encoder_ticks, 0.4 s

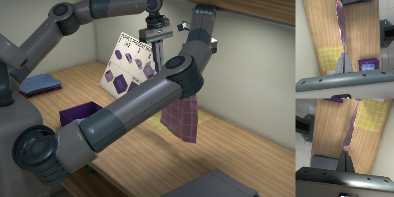R joints 117 21 -98 62 -62 101 -50, 691 -141 1095, -4 12 -99, 100 6 -3, 2. L joints 122 13 -110 60 -53 92 -47, 698 70 1095, 1 -10 -99, -100 0 -1, 2. Torso joints 564. Base. Camera -381 -1306 1754, 54 73 -41, 80 -61 -3
3377,2283,934,2748,1340,3193,1477,2,3440,2195,791,2726,1445,3090,1511,2,564,0,0,2048

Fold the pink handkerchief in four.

3375,2280,934,2740,1339,3193,1471,0,3436,2193,790,2718,1445,3091,1507,0,565,-1,0,2048
